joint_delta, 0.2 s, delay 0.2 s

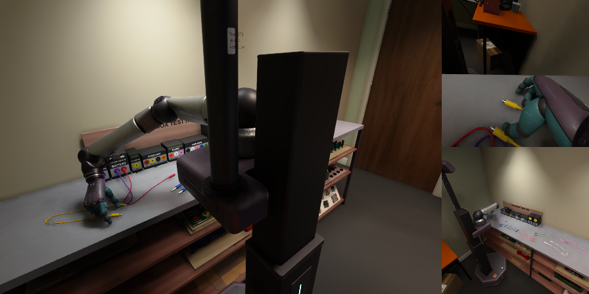R joints -14 96 59 51 -37 84 -94, 405 339 15, -16 -30 -94, -88 48 0, 46, tips 14 6 123, 15 89 124, 6 43 74, -10 40 66, -21 39 60. Torso joints 807. Base. Camera -328 346 515, 76 -52 -38, -58 -82 -3

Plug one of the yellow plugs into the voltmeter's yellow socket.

R509482503518507506508503t500497500i500500500m500500500r500500499l500500500 B500500500
